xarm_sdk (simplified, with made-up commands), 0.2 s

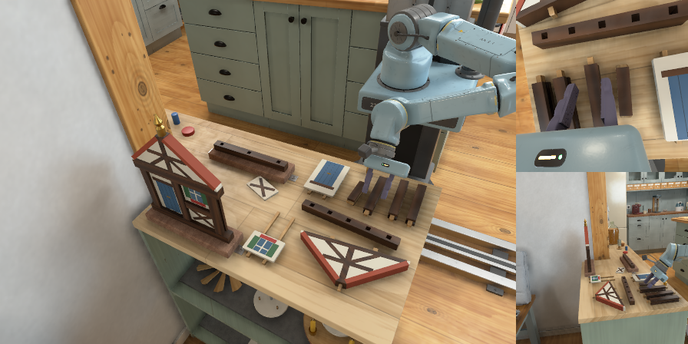R 557 57 47, 68 -1 -73, 0 -100 1, 36. Base. Camera 1226 211 716, -60 -44 -67, -52 85 -9
arm.set_servo_cartesian([556.9, 57.0, 47.3, 179.4, -43.0, 0.4])
arm.set_gripper_position(425)
base.move(0.0, 0.0, 0.0)

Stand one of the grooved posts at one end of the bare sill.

arm.set_servo_cartesian([565.7, 58.7, 28.3, 180.2, -43.1, 0.4])
